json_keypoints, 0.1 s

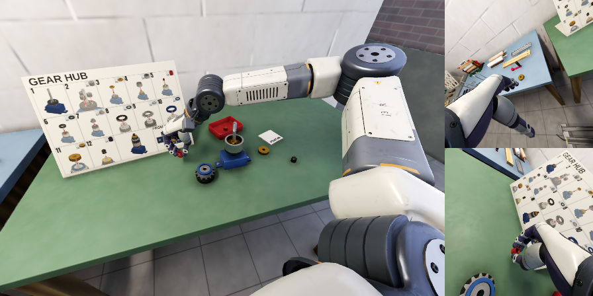R 540 -186 913, 0 0 -100, 77 64 0, 9, tips 15 34 124, 23 59 125, 6 58 126, -9 40 60, -21 40 54. L 376 499 1089, 0 0 -100, -100 0 0, 96, tips 15 12 123, 21 -106 124, 4 -106 125, -13 -107 122, -28 -104 102. Base. Head -36 41. Camera 119 -49 1292, 62 -44 -65, -58 -81 0
{"right": {"points": [539.5, -186.6, 1032.9, 528.4, -195.8, 912.9, 550.9, -177.1, 913.0], "thumb": [15.2, 33.9, 124.2], "index": [23.5, 58.6, 125.0], "middle": [6.2, 57.6, 126.0], "ring": [-9.5, 39.9, 60.2], "little": [-21.1, 40.0, 54.1]}, "left": {"points": [376.0, 499.4, 1209.4, 318.1, 499.4, 1089.4, 434.1, 499.3, 1089.4], "thumb": [15.0, 12.0, 123.1], "index": [21.1, -105.7, 124.2], "middle": [4.0, -106.2, 125.3], "ring": [-12.6, -106.9, 121.5], "little": [-28.2, -104.4, 102.2]}, "base": [0.0, 0.0, 0.000], "head": [-0.620, 0.711]}

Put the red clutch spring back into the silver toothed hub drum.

{"right": {"points": [529.5, -203.3, 1079.8, 521.8, -209.6, 959.8, 537.2, -196.8, 959.8], "thumb": [15.3, 39.6, 122.7], "index": [23.1, 55.5, 124.3], "middle": [6.0, 53.7, 124.6], "ring": [-10.0, 41.5, 59.5], "little": [-20.7, 40.5, 53.6]}, "left": {"points": [375.5, 499.5, 1209.6, 317.6, 499.5, 1089.5, 433.6, 499.4, 1089.6]}}
